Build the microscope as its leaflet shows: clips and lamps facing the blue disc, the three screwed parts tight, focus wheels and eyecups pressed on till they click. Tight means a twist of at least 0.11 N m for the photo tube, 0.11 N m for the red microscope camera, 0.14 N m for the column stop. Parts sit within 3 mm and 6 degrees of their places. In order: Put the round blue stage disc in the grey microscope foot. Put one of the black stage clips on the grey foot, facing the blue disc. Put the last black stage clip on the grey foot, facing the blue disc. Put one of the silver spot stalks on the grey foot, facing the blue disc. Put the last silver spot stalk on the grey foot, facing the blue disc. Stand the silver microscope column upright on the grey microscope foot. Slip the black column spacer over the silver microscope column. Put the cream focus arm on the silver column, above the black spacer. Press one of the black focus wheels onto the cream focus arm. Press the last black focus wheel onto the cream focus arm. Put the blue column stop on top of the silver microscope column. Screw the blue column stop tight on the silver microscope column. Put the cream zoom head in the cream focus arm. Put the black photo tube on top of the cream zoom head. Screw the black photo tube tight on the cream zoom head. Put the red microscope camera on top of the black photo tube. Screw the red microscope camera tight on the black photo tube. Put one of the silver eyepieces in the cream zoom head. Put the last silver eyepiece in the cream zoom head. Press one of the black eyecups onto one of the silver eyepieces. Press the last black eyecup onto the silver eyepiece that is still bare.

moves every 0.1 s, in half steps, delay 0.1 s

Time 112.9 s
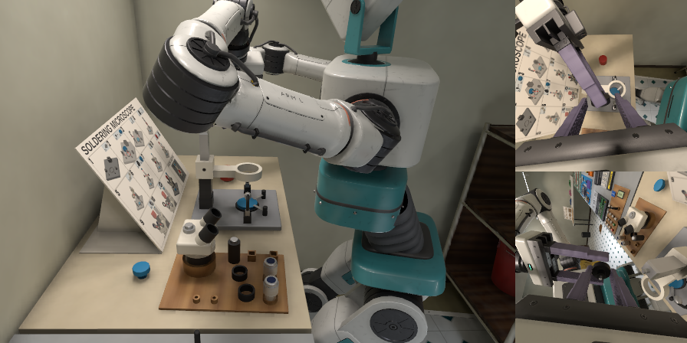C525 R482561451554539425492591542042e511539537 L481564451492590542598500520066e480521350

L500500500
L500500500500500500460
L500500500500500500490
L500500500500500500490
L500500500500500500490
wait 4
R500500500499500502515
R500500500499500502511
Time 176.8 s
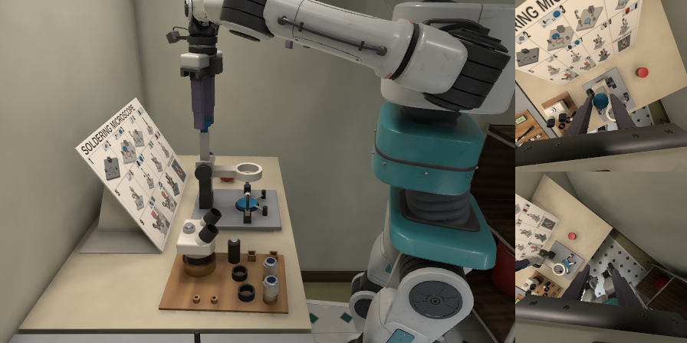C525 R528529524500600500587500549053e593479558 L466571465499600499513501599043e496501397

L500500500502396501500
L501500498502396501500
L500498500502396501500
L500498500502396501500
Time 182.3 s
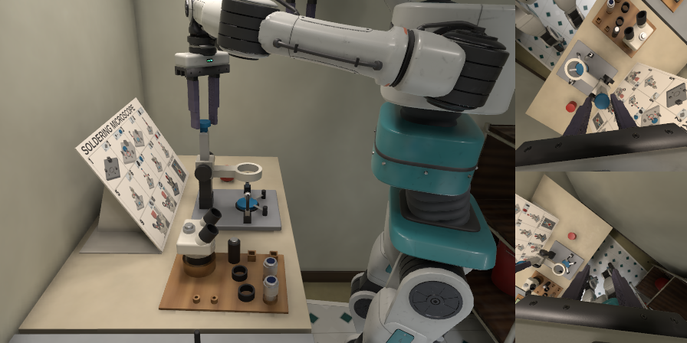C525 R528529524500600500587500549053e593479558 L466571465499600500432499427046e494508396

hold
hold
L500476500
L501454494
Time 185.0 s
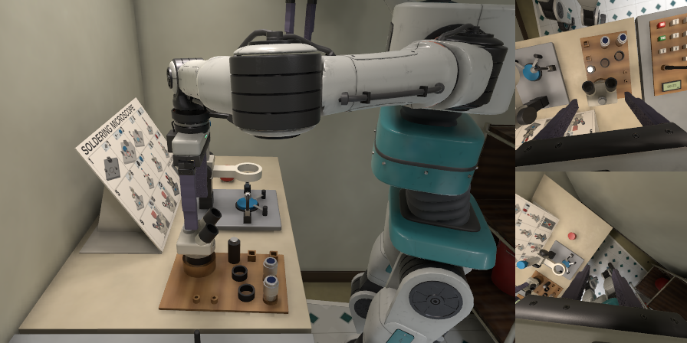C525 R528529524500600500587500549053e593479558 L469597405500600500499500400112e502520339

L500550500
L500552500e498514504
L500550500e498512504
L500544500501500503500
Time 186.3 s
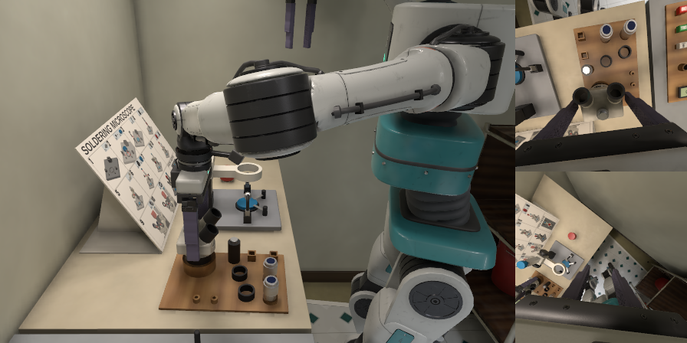C525 R528529524500600500587500549053e593479558 L469615405500600500499500400112e501526341

hold
L500500500500500500460
L502500501500500500490
L500500500500500500490
L500500500500500500490
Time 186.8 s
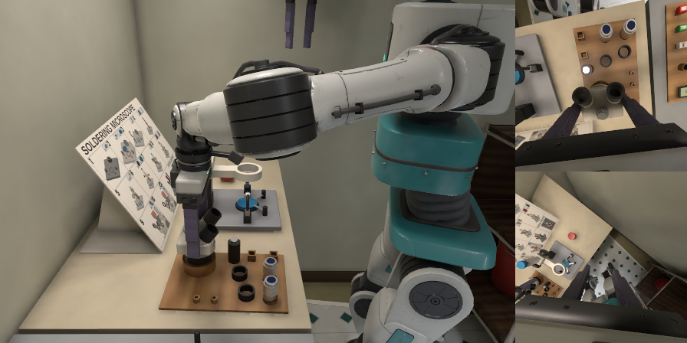C525 R528529524500600500587500549053e593479558 L469615405500600500499500400092e501526341

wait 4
L500476500
L502450501
L499426506
L504414515
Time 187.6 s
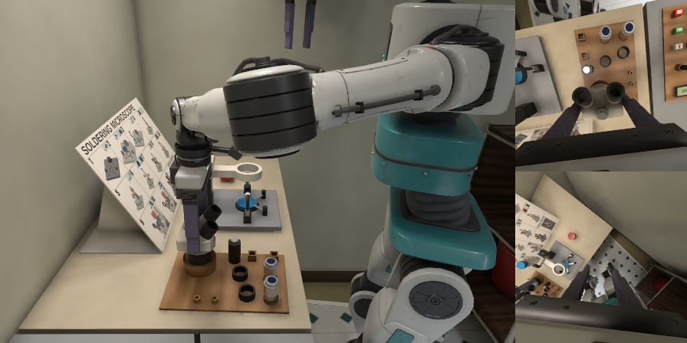C525 R527529524500600500587500549053e593479558 L469609405500600500499500400092e502523339

L512416536
L522430557
L530444569e478476543
Re500500500 L531450574500498500500e477474553
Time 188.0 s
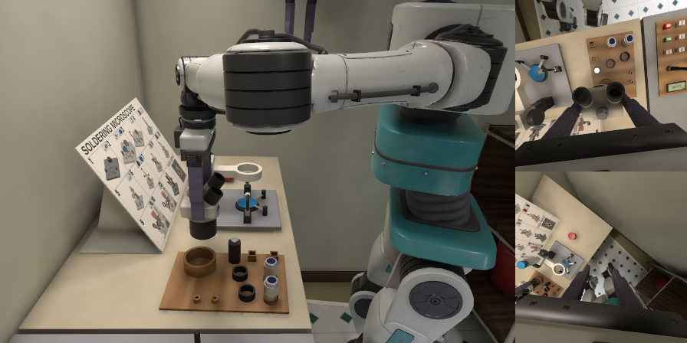C525 R528529524500600500587500549053e593478558 L473594414500600500499500400092e498517346

L532456577e477478558
L532458577e480480561
L531456581502498501500e483478560
L534460578e486480564
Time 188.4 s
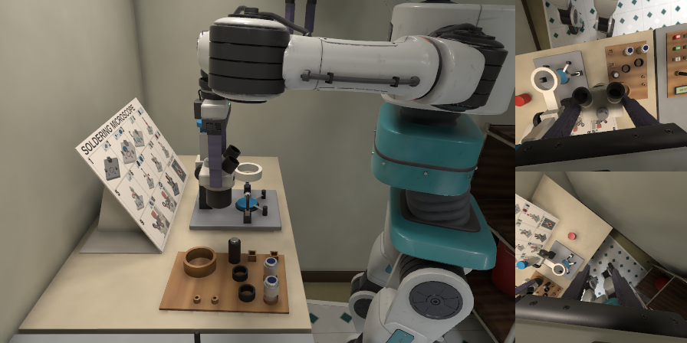C525 R527529524500600500587500549053e593479558 L480585431500600500500500400092e494513360

L533460580e488482567
L532462579502498501500e492480574
L532464577e497478573
L531468574e500482571
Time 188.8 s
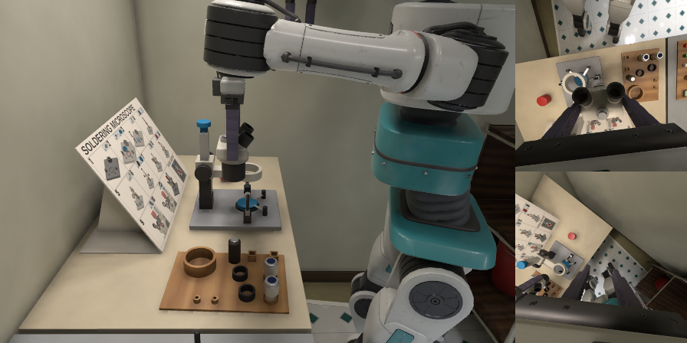C525 R528529524500600500587500549053e593479558 L487578449500600500502500400092e492509376

L530476569e503488565
L525488560e504496562
L519506544e504502544
L511520527e502512529
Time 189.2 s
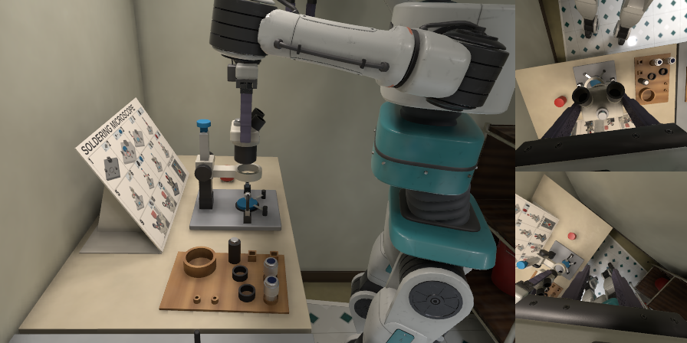C525 R528529524500600500587500549053e593479558 L493575463500600500502500400092e493508389

L506524511e500510513
L502520501
L501508498499500502500
hold
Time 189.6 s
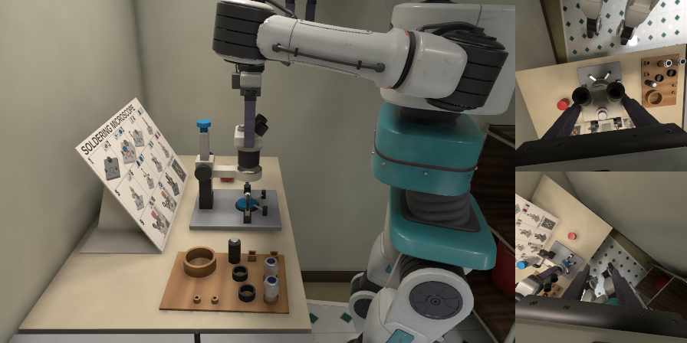C525 R528529524500600500587500549053e593479558 L494581465499600500502500400092e493510390

hold
hold
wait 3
L502496501
L502500501502498501500
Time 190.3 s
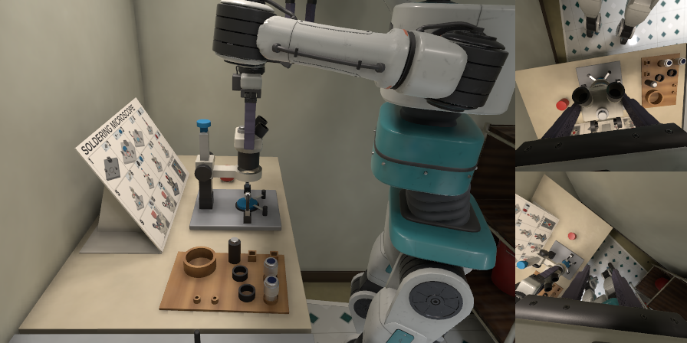C525 R528529524500600500587500549053e593479558 L494581466499600500502500400092e493510391

L502502501
L501504498
L501504498
L500504500
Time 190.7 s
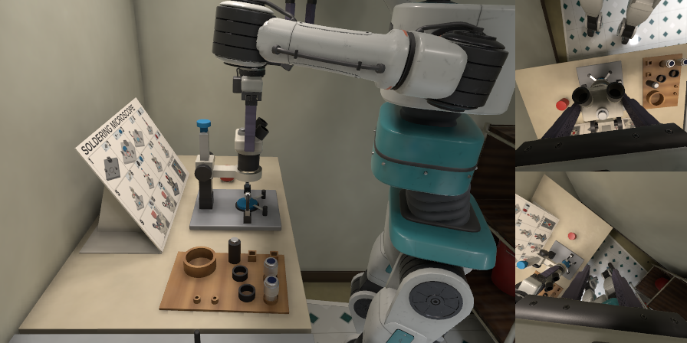C525 R528529524500600500587500549053e593479558 L494583466499600500503501400092e492511390

L500504500
L500506500
L502506501
L502504501
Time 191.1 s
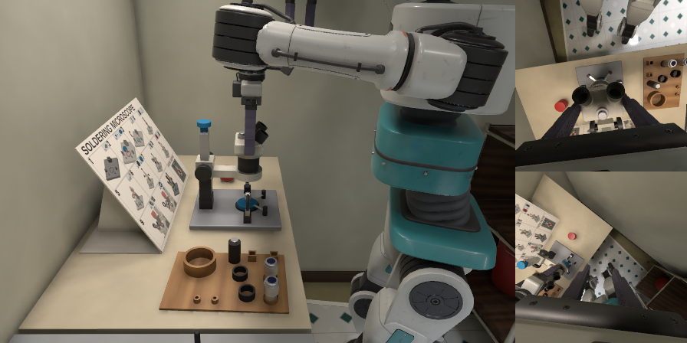C525 R528529524500600500587500549053e593479558 L494586466499600500503500400092e492513391

L500504500
L501504498
L501504498
L502504501
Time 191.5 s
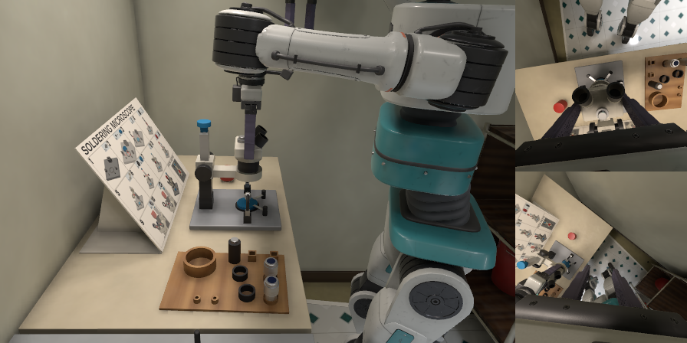C525 R528529524500600500587500549053e593479558 L494588466498600501503501400092e492514390

L502504501
L500504500
L500504500
L500504500
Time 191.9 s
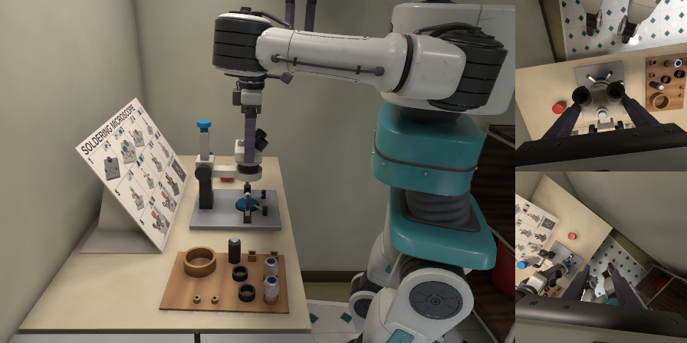C525 R528529524500600500587500549053e593479558 L494591466499600500503501400092e492515391

L503504499
L503504499
L500504500
L500506500
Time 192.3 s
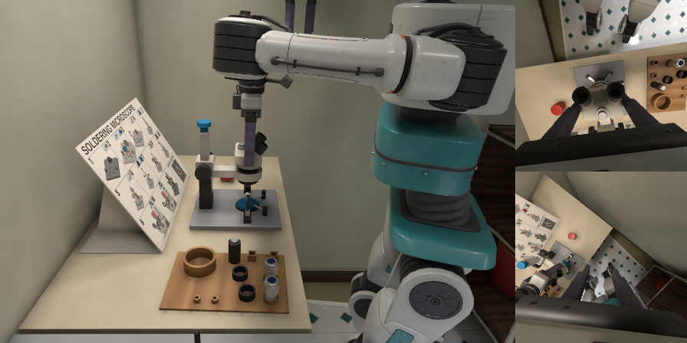C525 R528529524500600500587500549053e593479558 L494593466498600501503501400092e492516391

L502504501
L502504501
L502504501
L500504500
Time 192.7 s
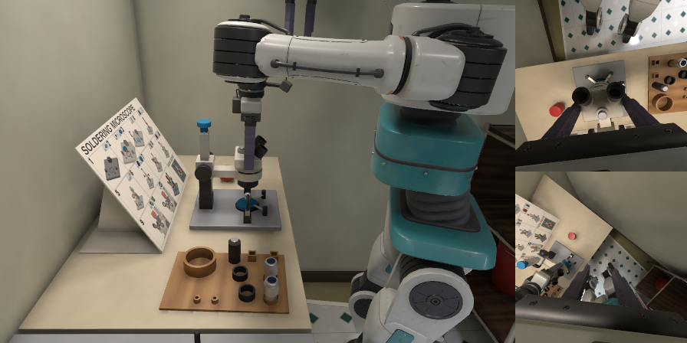C525 R528529524500600500587500549053e593479558 L494596466498600500503500400092e492518391

hold
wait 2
L500494500
hold
hold
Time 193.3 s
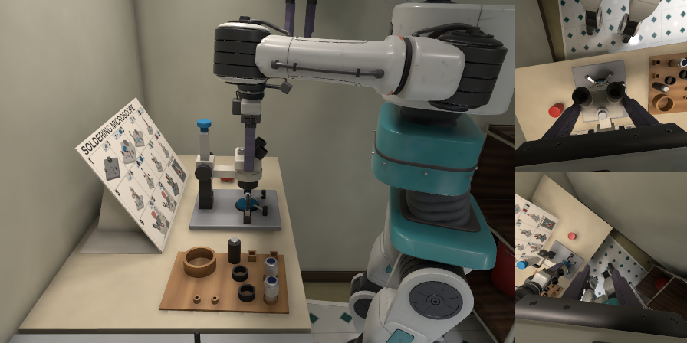C525 R528529524500600500587500549053e593479558 L494596466499600500503500400092e492518391

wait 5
L500500500500500500514
L500500500500500500510
hold
hold
hold
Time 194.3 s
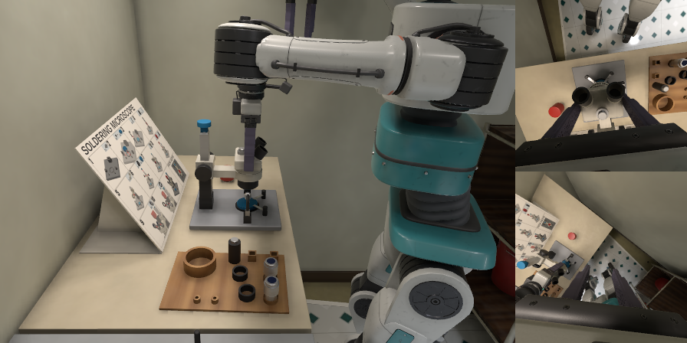C525 R528529524500600500587500549053e593479558 L494596466498600500503500400103e492518391

hold
hold
hold
R488524488496492500539 L503472499
R474552475489480499500 L502444501
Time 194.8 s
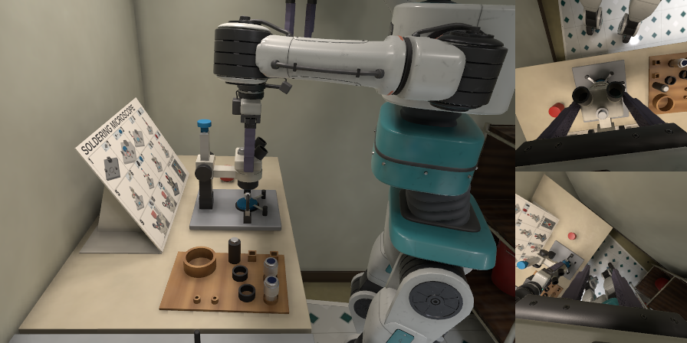C525 R527531523500600498586501551053e592480558 L494593466499600500503500400102e492517391

R467566467479458503500 L500428500
R464568463467438509500 L500428496
R466564464461430513500 L499446473500492500500
R469556468458428518500 L494472446500478500460
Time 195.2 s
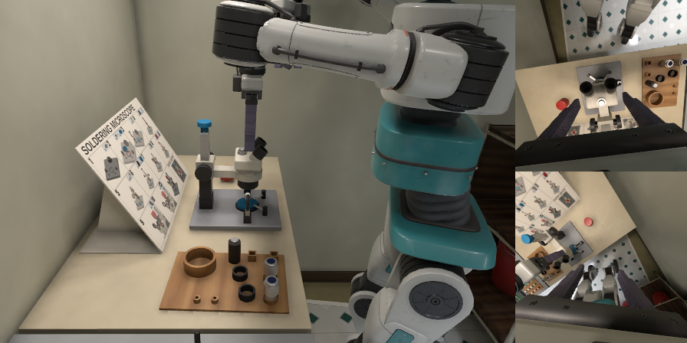C525 R519546516501597477557519580092e586490562 L494579463498600501505501400102e492509388

R471552469458430524500e493556519 L491506425501454498460
R472552471460432530500 L490534413501430498460
R472552471460436534500 L490548413501420498500
R471550473460438539500 L491550416499418497460
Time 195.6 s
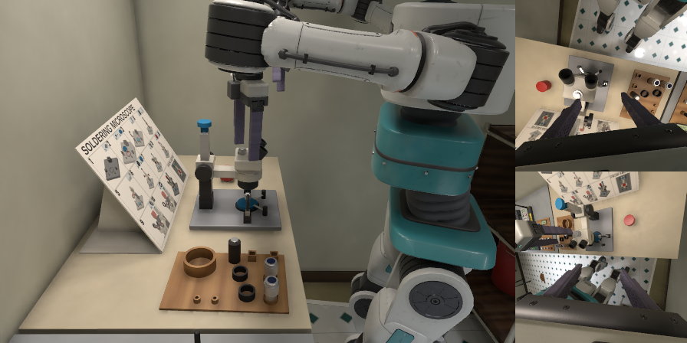C525 R513557509502585448504552585092e584503565 L492584445498600501550502414074e492511370

R472548476459440545500 L490550418499418497472
R472548474459444549500 L492550419501418498500e517518426
R471550473459450554500 L492552419501416498500e521514426
R471548473459452558500 L491552421498418499500e523520431
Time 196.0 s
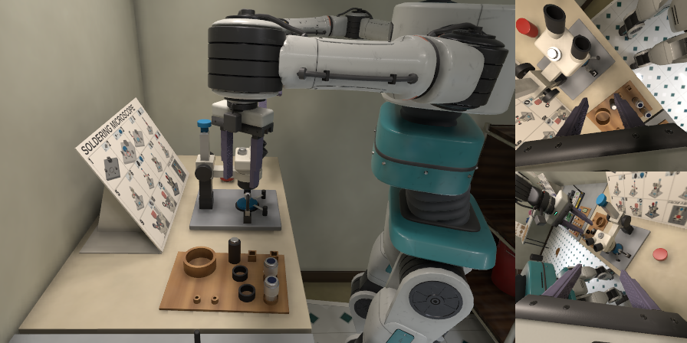C525 R506568503502565424450566556092e579518566 L490596427500600501592501461046e496516353

R471546473460458561500 L492554428498426499500e523526440
R472546474460462563500 L493556435500438500500e522524448
R473546472460466567500 L494556451500458500500
R472546469460472567500 L497554468500476500500
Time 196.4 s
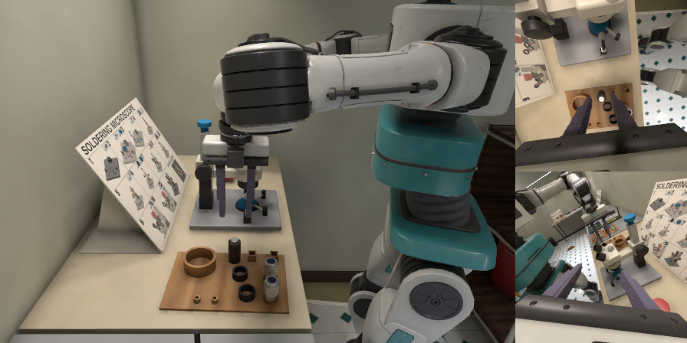C525 R500579497502539408411542516092e572535561 L488608413500600501600500507046e501521341

R472548465463480565500 L499544484
R473548459468486560500 L498532495500498500500
R477542454478492543500e462552449 L498516499
R483536450486496525500e471532458 L500506500
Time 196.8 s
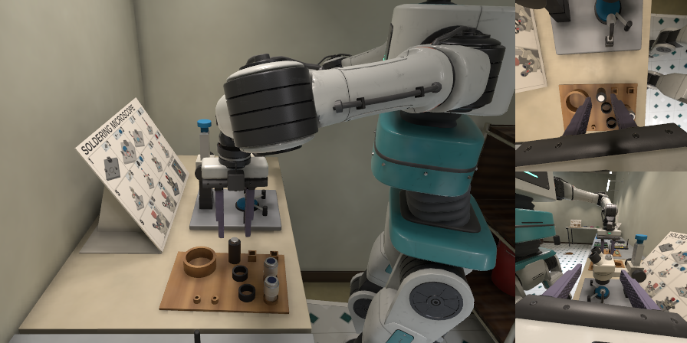C525 R494589488502516401400503498092e563551549 L488615411500600500599500512046e501524340

R492522456495498511500
R497512468
R500504485
R500502496
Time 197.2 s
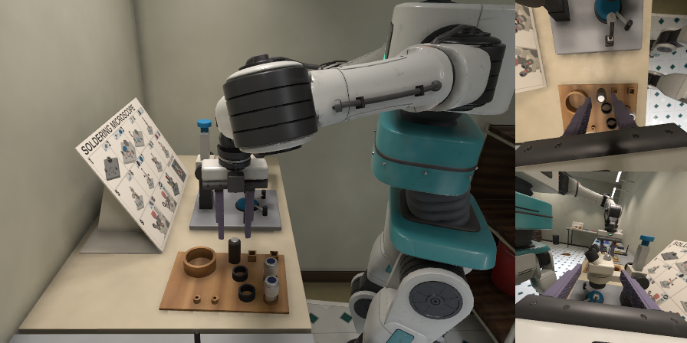C525 R493592481502514401400498497092e561554546 L488616411500600500599500512046e501524341

R500500500 L500498500
hold
hold
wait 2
R500502480 L500524500
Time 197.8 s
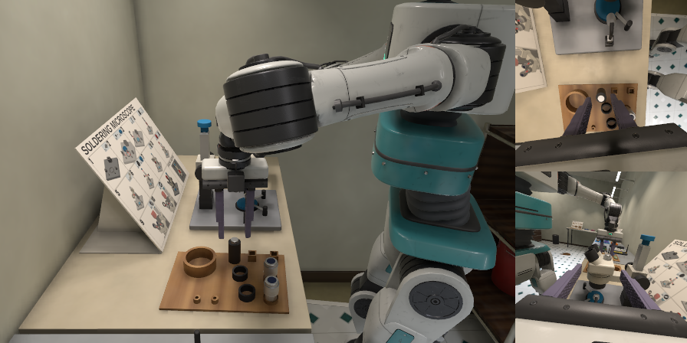C525 R493592481502514401400498498092e561554546 L488616411500600500599500512046e501524340

R502504463 L500546500498500499500
R501508456497500501500 L500548500
R499506460 L500534500
R500504467 L500518500
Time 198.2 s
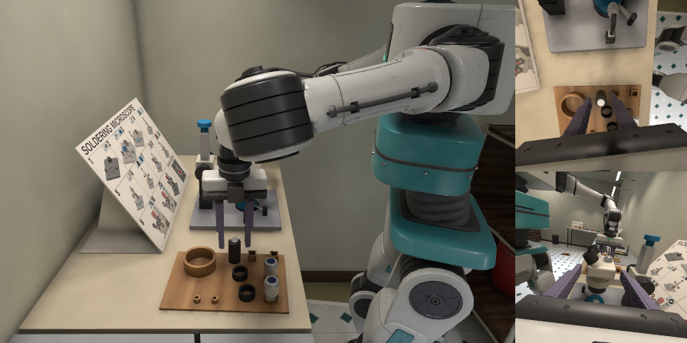C525 R493593473502513401400498497092e561556544 L488624411500600499599500512046e500529343

R502504477
R501502487
hold
hold
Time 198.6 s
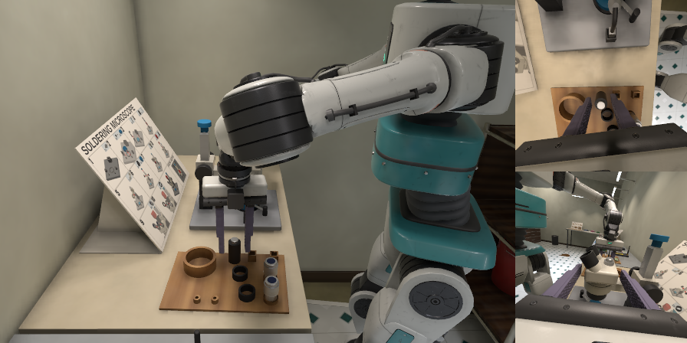C525 R494594469502513401400498497092e561556544 L488625411500600500599500512046e500529343

R499500502500500500460 L500500500500500500460
R500500500500500500460 L500500500500500500460
R500500500500500500460 L500500500500500500460
L500500500500500500465
R500500500500500500460
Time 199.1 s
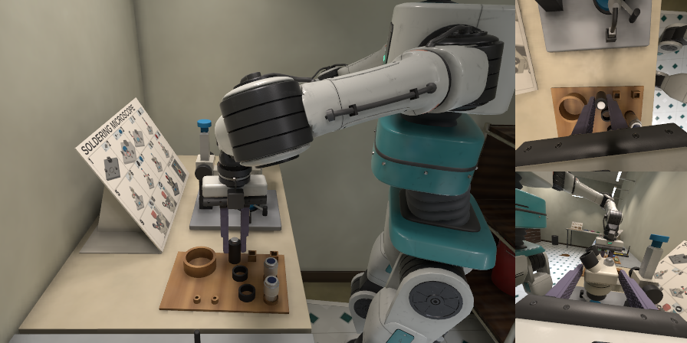C525 R494594469502513401400498497070e561556544 L488625411500600500599500512027e500529343

R500500500500500500490
R500500500500500500490
R500500500500500500490
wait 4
L499468502500498500500
L499434506500490500500
L501410521500464500500
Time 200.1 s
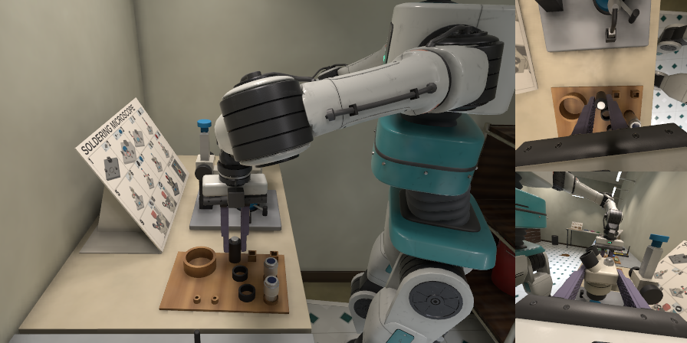C525 R494594469502513401400498497070e561556544 L488620411500600500599500513027e501526342

L502404534500438500500
L501414545500424500500e480464533
L502428552500418500500e480466543
L502436558500414500500
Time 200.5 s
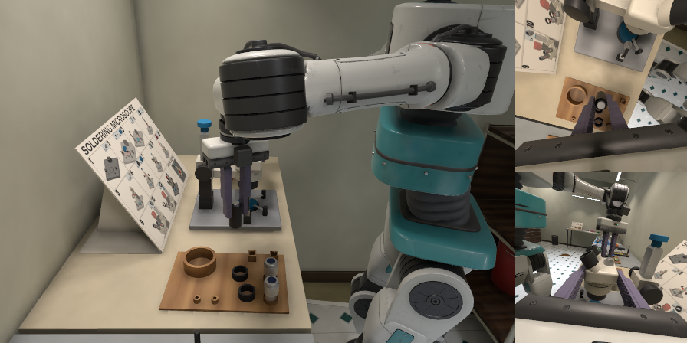C525 R494594469502513401400498497070e561556544 L488601419500600500582500558027e498519347

L502440563500414500500
L502446567501414503500
L503448570501414503500
L503450570502414501500e487470565
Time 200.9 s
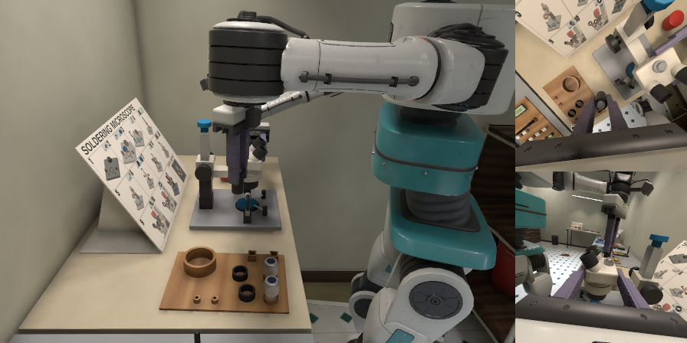C525 R494594469502513401400498497070e561556544 L489588433499600500529501596027e493514361

L502450572502414501500e492464565
L502452572502414501500
L502454572502416501500
L504456572502424501500
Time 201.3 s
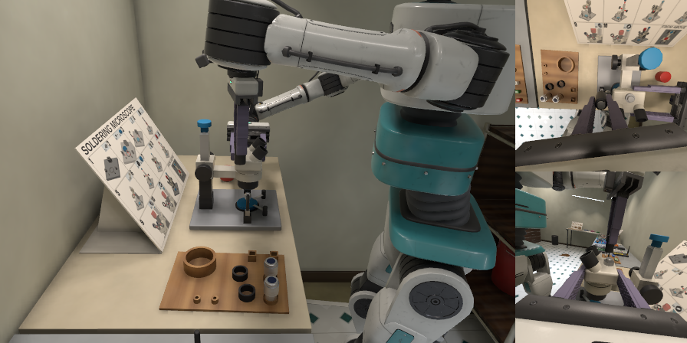C525 R494594469502513401400498497070e561556544 L489577449499600500464500593027e492507377

L502460572504436502500
L501486560502458501500
L499512544502478501500
L501528522
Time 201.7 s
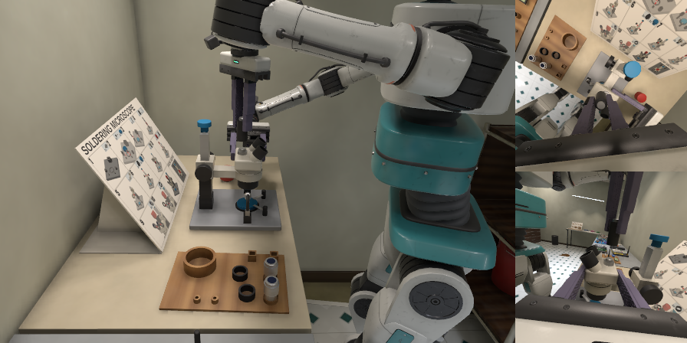C525 R494594469502513401400498497070e561556544 L490572464499600500429499571027e493504390

L499530506
L500520500
L500506500500500500500
hold
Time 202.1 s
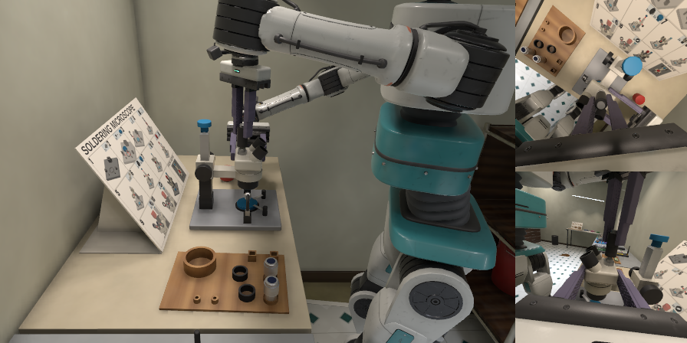C525 R494594469502513401400498497070e561556544 L490577465498600500428498569027e493506390

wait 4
L500502500
L500506500
L500508500
L500510500
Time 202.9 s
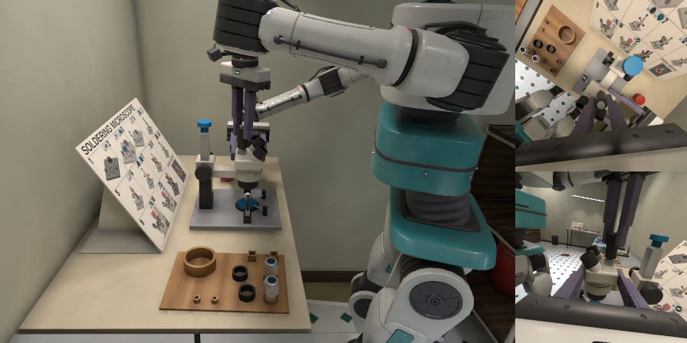C525 R494594469502513401400498497070e561556544 L490578465498600500428499569027e493507390

L500510500
L500508500
hold
hold
L500504500497544501500
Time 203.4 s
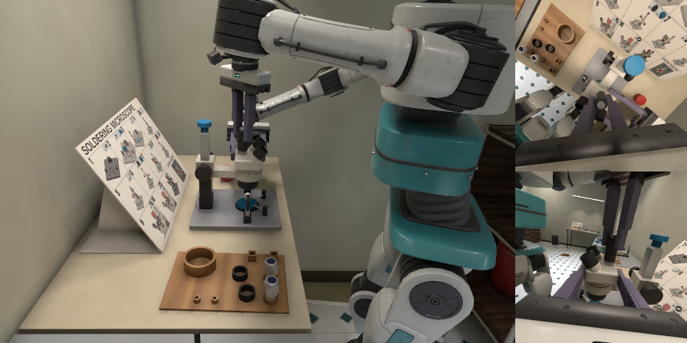C525 R494594469502513401400498497070e561556544 L490579465498600500428499569027e493508390

L500504500497588501500
R500500500 L498504499497604501500
L498504499497606501500
L498504499497606501500
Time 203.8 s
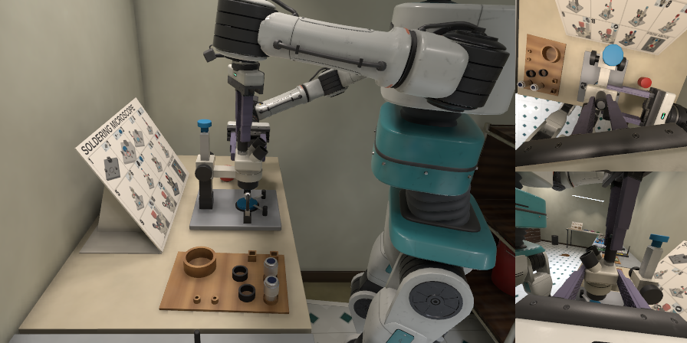C525 R494594469502513401400498497070e561556544 L490579466498600500483500599027e493509390

L498504499497606501500
L498504499499606502500
L498504499499606502500
L498504499499606502500
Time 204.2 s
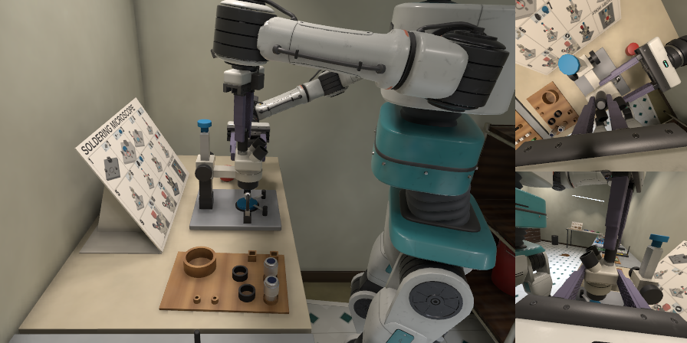C525 R494594469502513401400498498070e561556544 L490579465498600500559501581027e492511390

L498504499499606502500
L498504499499606502500
L498504499499606502500
L498504499500606500500
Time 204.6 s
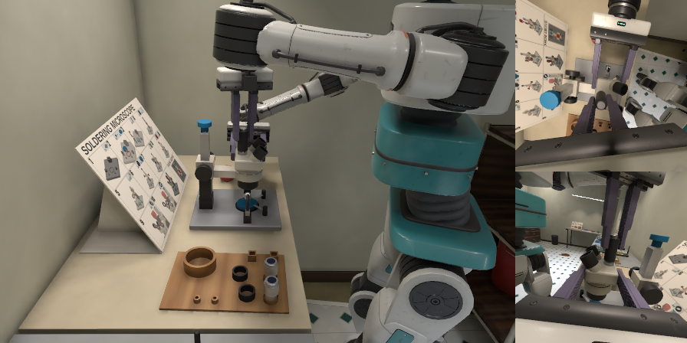C525 R494594469502513401400498497070e561556544 L490579465498600500599502513027e492512390

L498504499500606500500
L500504500500604500500
L500504500500604500500
L500504500500606500500
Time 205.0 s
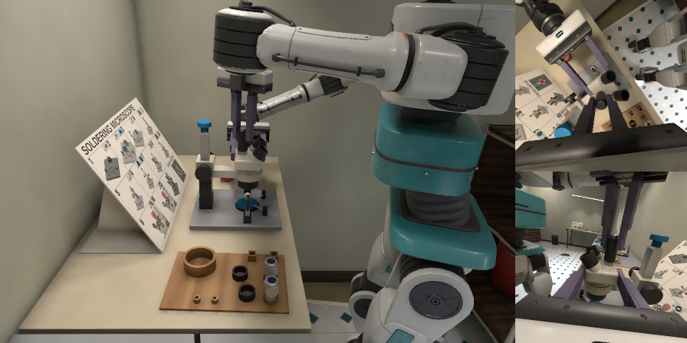C525 R494594469502513401400498497070e561556544 L490579465498600500579502438027e492513390

L500504500498606499500
L500504500498606499500
L500504500498606499500
L500504500498606499500e500498496
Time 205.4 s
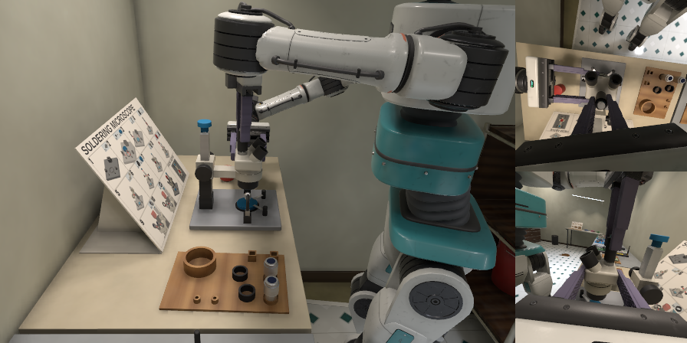C525 R494594469502513401400498497070e561556544 L490579465498600500510500400027e492514390

L500504500498606499500
L500504500498606499500
L500504500498606499500
L500504500498606499500
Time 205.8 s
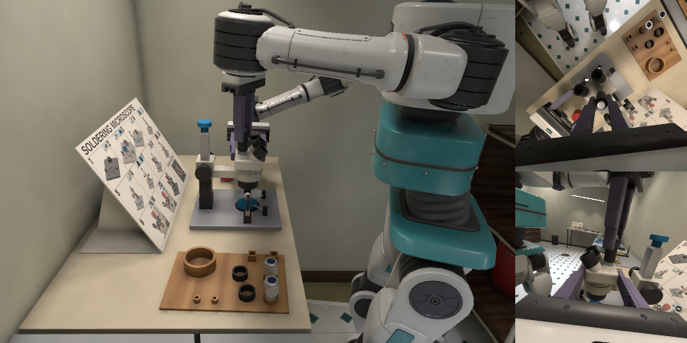C525 R494594469502513401400498497070e561556544 L490579465498600500435499424027e492514390

L500504500498598499500
L500504500498562499500
hold
hold
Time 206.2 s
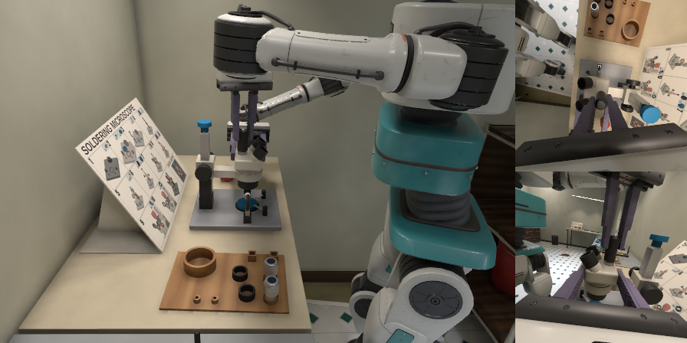C525 R494594469502513401400498497070e561556544 L490579465498600500404498472027e492515390

hold
L500500500500500500500
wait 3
L500500500500500500515
L500500500500500500509
hold
hold
